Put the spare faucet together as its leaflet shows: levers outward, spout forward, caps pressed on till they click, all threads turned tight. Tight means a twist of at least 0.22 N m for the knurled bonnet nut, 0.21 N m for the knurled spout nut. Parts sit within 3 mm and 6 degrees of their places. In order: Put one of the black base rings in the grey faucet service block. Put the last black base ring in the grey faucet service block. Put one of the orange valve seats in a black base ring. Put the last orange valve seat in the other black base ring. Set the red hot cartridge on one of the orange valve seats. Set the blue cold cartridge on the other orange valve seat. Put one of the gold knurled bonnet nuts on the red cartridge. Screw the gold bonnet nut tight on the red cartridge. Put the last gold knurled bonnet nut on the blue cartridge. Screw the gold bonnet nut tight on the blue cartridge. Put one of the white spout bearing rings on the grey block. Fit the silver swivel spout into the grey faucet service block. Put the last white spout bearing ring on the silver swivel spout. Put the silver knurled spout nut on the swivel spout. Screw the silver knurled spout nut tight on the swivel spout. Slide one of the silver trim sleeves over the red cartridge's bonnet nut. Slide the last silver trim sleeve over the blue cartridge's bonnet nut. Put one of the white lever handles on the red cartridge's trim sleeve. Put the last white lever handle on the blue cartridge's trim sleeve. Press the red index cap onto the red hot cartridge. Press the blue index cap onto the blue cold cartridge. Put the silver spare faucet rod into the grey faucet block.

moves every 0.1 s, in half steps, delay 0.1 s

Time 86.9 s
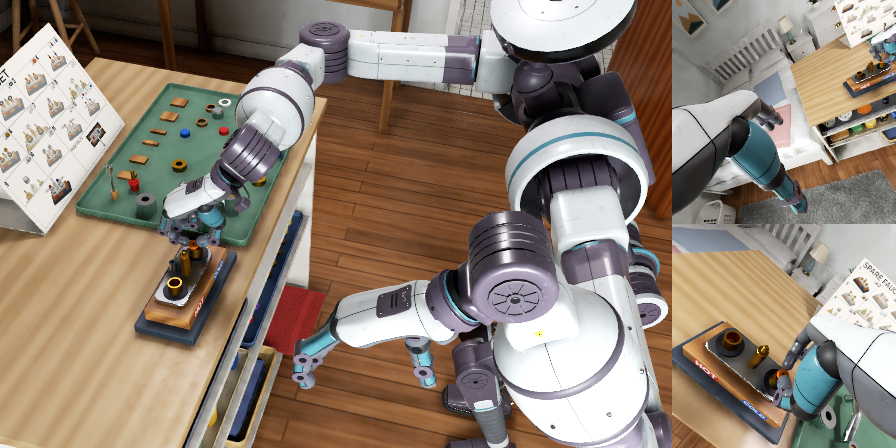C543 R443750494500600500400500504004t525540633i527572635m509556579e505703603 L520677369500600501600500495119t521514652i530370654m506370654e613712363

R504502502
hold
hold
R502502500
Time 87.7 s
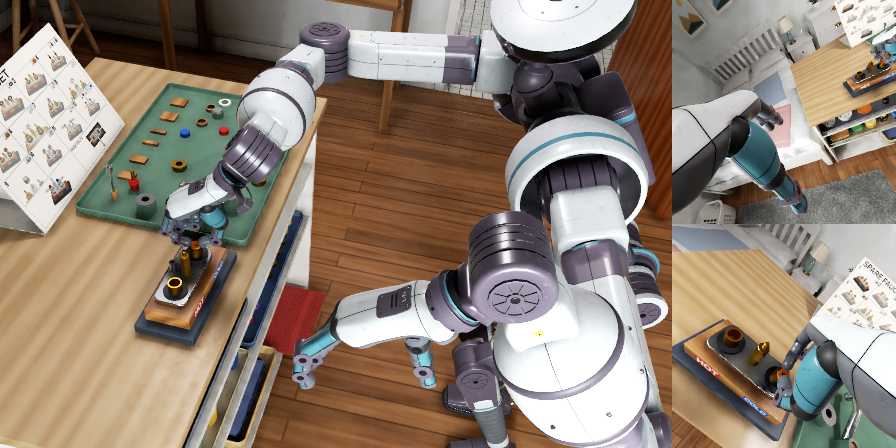C543 R444751494500600500400500504003t525540633i527572635m509556579e505703604 L520677369500600501600500495119t521514652i530370654m506370654e613712363

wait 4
R498502500
hold
R500502500
hold
hold
Rt500505498i501496498
Rt500501500i500499500
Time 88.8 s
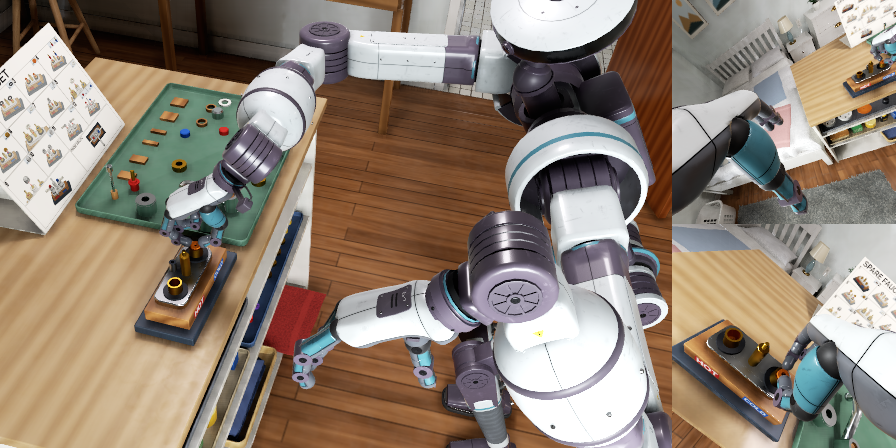C543 R444751494500600500400500504004t525540633i527572635m509556579e505703604 L520677369500600501600500495119t521514652i530370654m506370654e613712363

Rt500499500i500501500
hold
Rt500498500i500502500
Rt500498500i500503500
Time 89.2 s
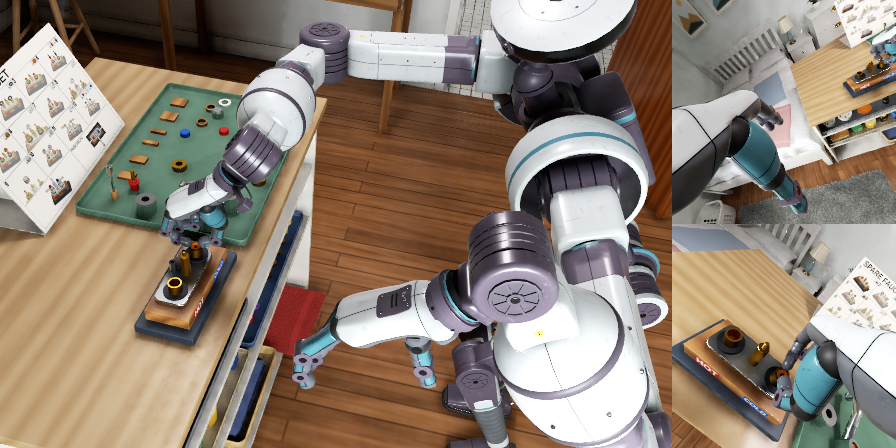C543 R444751494500600500400500504004t525539633i527572635m509556579e505703604 L520677369500600501600500495119t521514652i530370654m506370654e613712363

Rt500494500i499507500m500500501
Rt500494501i499509501m500499506
Rt500495500i499508500m500500507
Rt500498500i500502500m500500507
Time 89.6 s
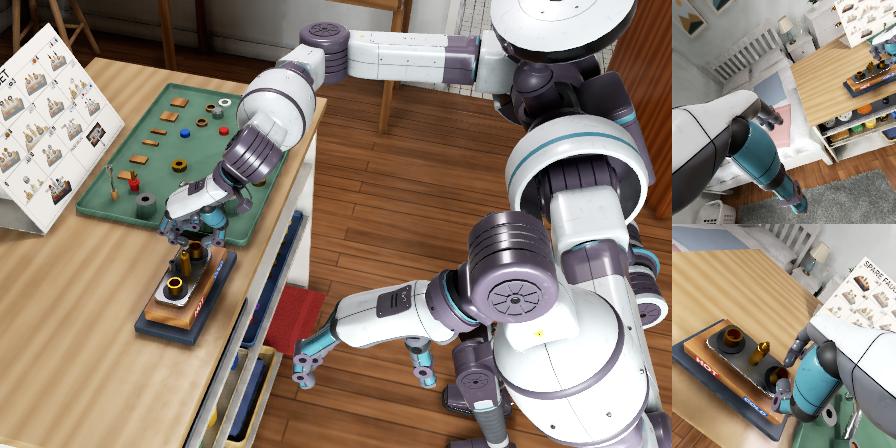C543 R444751494500600500400500504014t524533634i526581635m509555584e505703604 L520677369500600501600500495119t521514652i530370654m506370654e613712363

R500496500t500502499i500499500m500500507
R500490500t500504500m500499506
R500482500m500499505
R500472500
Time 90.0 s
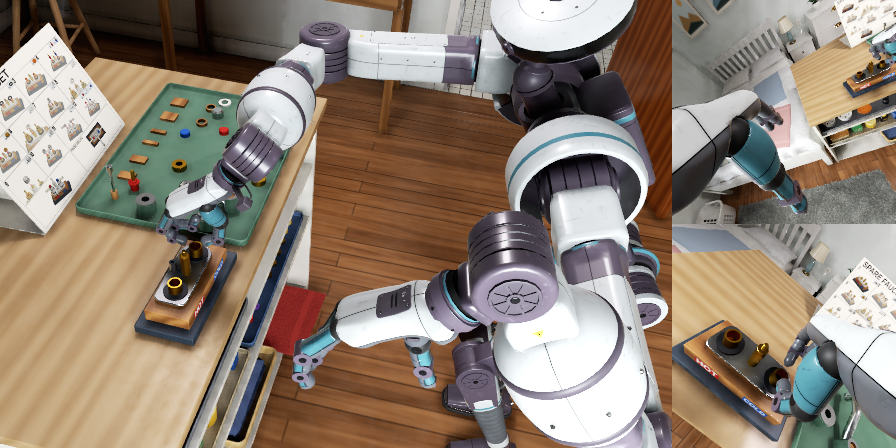C543 R444749494500600500400500504011t525536633i526580635m509554592e505703604 L520677369500600501600500495119t521514652i530370654m506370654e613712363

R500466500
R500466498
R500470498
R500478500e500480502
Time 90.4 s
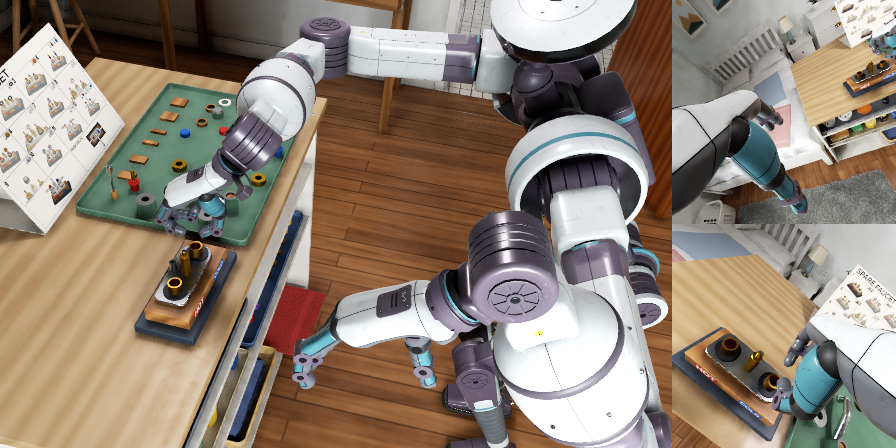C543 R444742494500600500400500504010t525537634i526580635m509554593e504699603 L520677369500600501600500495119t521514652i530370654m506370654e613712363

R500486502e500484502
hold
R500500500
hold
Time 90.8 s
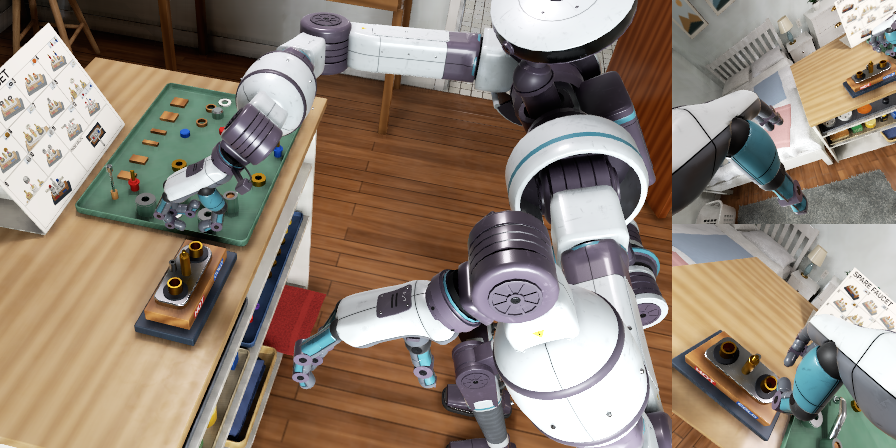C543 R444740494500600500400500504010t525537634i526580635m509554593e504697603 L520677369500600501600500495119t521514652i530370654m506370654e613712363

hold
Rt499499501i499501502
Rt500491510i497511512
Rt500475519i496530519
Rt500463518i496542515
Rt499463509i499535505
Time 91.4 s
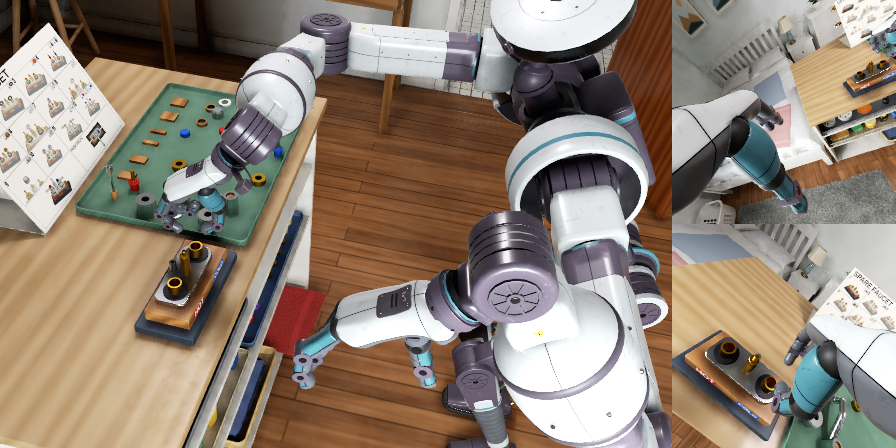C543 R444740494500600500400500504036t525521648i522601652m509554593e504697603 L520677369500600501600500495119t521514652i530370654m506370654e613712363

Rt498472500i500517499
Rt498485498i501506498
Rt498493499
hold
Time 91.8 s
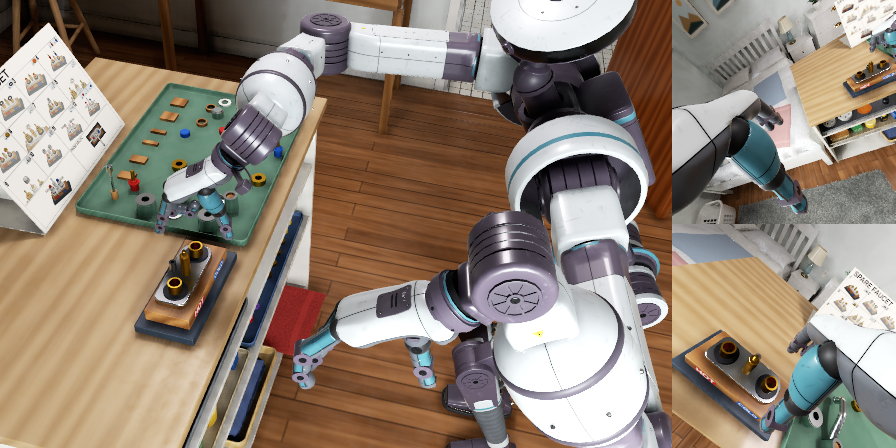C543 R444741494500600500400500504082t522487652i522625654m509554593e504697603 L520677369500600501600500495119t521514652i530370654m506370654e613712363

hold
hold
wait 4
R496498506t500507501i499497500
R491496513t500511501i499493500
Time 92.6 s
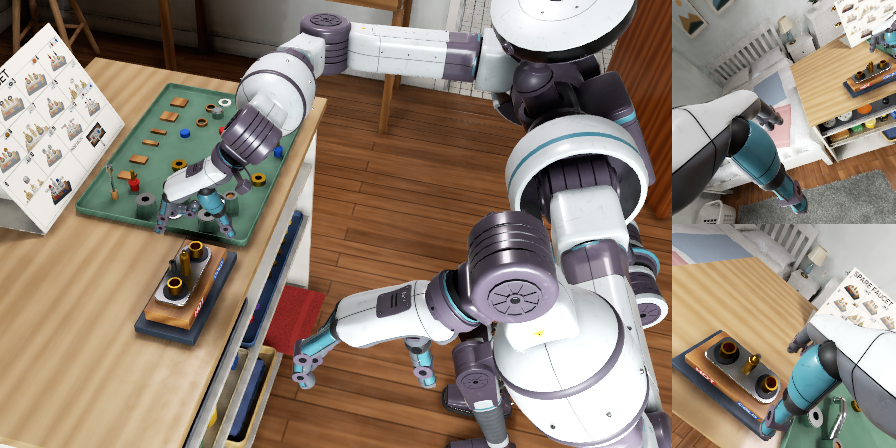C543 R444740494500600500400500504080t522488652i522623655m509554593e504697604 L520677369500600501600500495119t521514652i530370654m506370654e613712363

R487496521t500513501i500491500
R484496527t500512500i500493499
R480498535t500511500i500493499
R473498542t500511500i500492500
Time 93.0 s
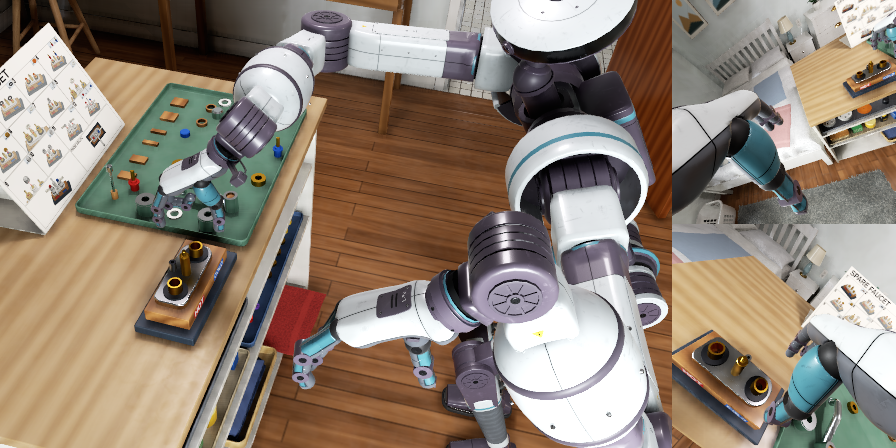C543 R440740500500600500400500504059t522503653i522612655m509554593e505698608 L520677369500600501600500495119t521514652i530370654m506370654e613712363

R469500548500498502500t500511500i500490500
R466500554t500512500i500489500e507496539
R466500558500500502500t500511500i500489500e509498541
R464498562t500510500i500489500e511500543
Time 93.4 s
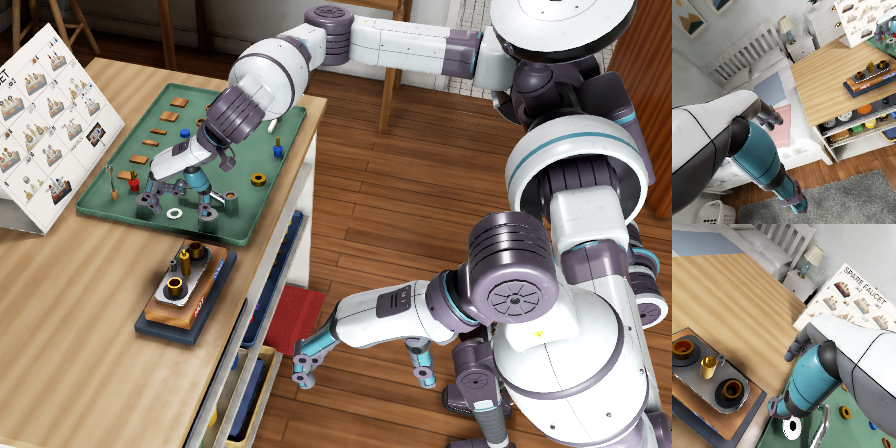C543 R433739511498600500400498503039t522517653i522599655m509554593e507698616 L520677369500600501600500495119t521514652i530370654m506370654e613712363

R462502562t500509500i501489500e511502541
R462502562500500502500t500509500i501489500e510502537
R462504560t499509500i501489500e511504537
R462502560500500502500t499509500i500494500e512502535
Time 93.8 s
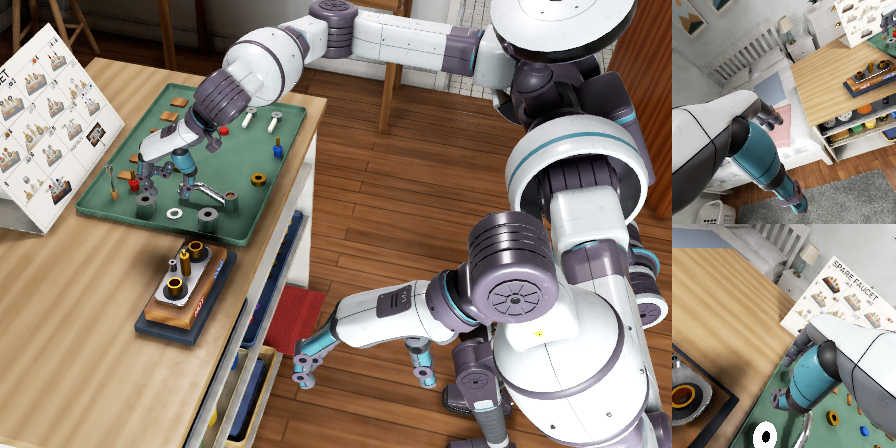C543 R425740524498600500400498503022t522528653i523586655m509554593e509698624 L520677369500600501600500495119t521514652i530370654m506370654e613712363

R464502562t500508500i501494500e513502537
R464506562500500502500t501504499i501493499m500500499e512504533
R462506560t500499500i500498500m499500500e512504531
R462506560500500502500t500501500
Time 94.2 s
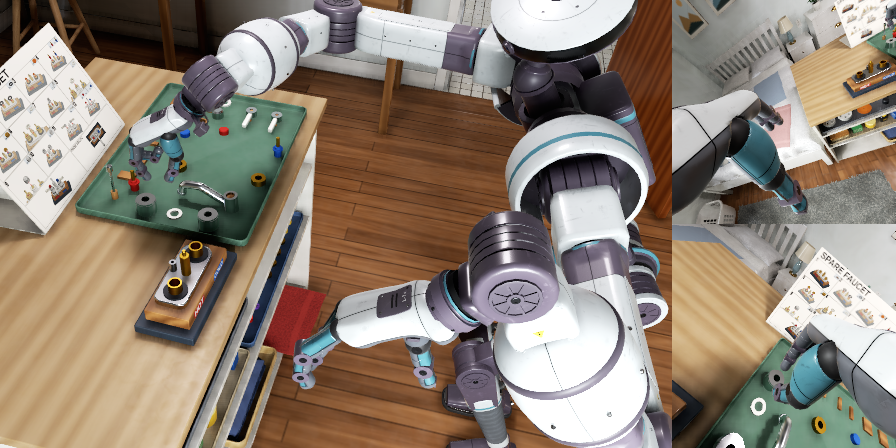C543 R417741538497600500400497503012t522534653i523579654m509554592e512699631 L520677369500600501600500495119t521514652i530370654m506370654e613712363

R462506560t500506499i500495499m500500499
R464506560500500502500t501515497i502485496m500500496
R464508558500500504500t500501500i500501500m500500501
R466510558e510504523
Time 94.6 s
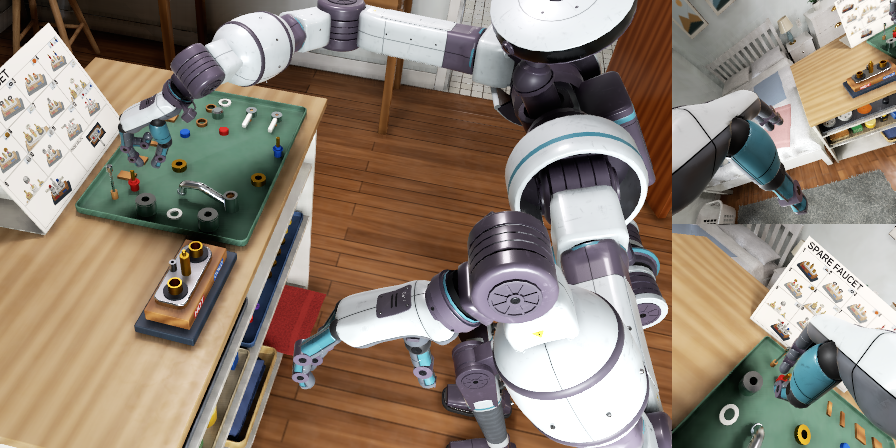C543 R409742550496600500400496503000t522543651i525570653m508554590e514701636 L520677369500600501600500495119t521514652i530370654m506370654e613712363

R470512550e509500519
R475512542
R478516535
R482514527500500502500
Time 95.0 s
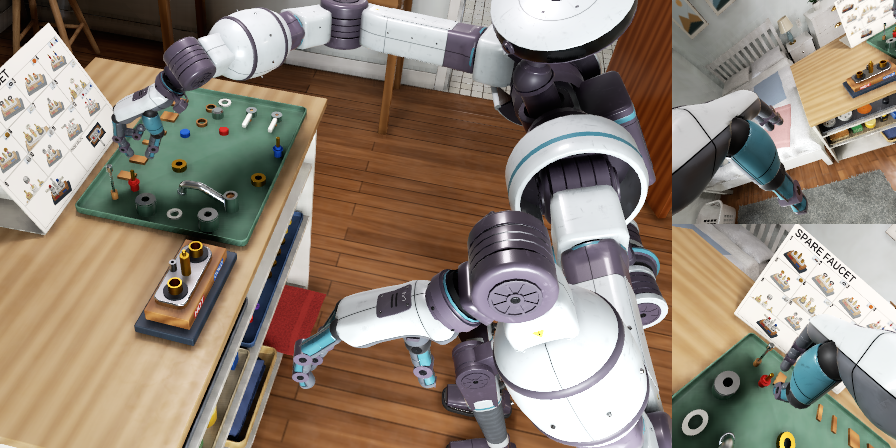C543 R403745560495600500400495503010t521536653i523580655m508554593e515701639 L520677369500600501600500495119t521514652i530370654m506370654e613712363

R489516517
R495514508
R500510502
hold
